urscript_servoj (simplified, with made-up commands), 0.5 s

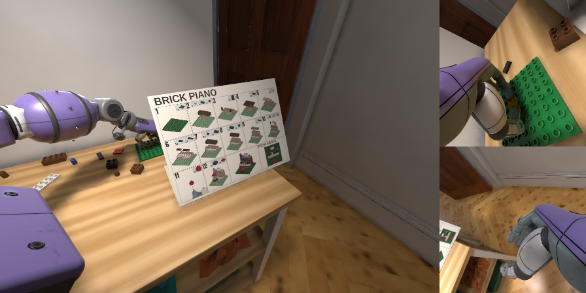R joints 108 74 -37 91 -70 91 -118, 507 -315 271, -14 81 -56, 86 -19 -48, 37, tips 15 21 124, 24 73 125, 6 72 125, -10 40 66. L joints 77 93 -54 82 100 -36 -38, 501 597 20, 11 30 -95, -95 31 -1, 10, tips 18 -28 107, 18 -64 108, 6 -43 68, -10 -41 61. Torso joints 259. Base. Head 35 35. Camera 201 50 398, 67 47 -57, 57 -82 0
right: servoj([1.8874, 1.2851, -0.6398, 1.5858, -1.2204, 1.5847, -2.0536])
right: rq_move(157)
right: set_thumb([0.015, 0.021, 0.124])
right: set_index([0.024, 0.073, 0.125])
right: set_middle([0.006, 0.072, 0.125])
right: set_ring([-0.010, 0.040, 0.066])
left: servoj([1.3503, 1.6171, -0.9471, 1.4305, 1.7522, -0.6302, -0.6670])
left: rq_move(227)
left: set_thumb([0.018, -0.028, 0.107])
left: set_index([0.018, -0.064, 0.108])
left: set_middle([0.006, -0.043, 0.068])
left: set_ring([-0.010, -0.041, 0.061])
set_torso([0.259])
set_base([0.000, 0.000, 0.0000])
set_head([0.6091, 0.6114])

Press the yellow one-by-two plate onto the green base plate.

right: set_thumb([0.015, 0.020, 0.124])
right: set_index([0.024, 0.072, 0.126])
right: set_middle([0.007, 0.073, 0.125])
left: servoj([1.4741, 1.4233, -0.8430, 1.0314, 1.9702, -1.0723, -0.9845])
left: rq_move(255)
left: set_thumb([0.018, -0.034, 0.104])
left: set_index([0.019, -0.058, 0.106])
left: set_middle([0.006, -0.043, 0.064])
left: set_ring([-0.010, -0.042, 0.057])
set_base([0.000, 0.000, 0.0001])
set_head([0.6065, 0.6114])
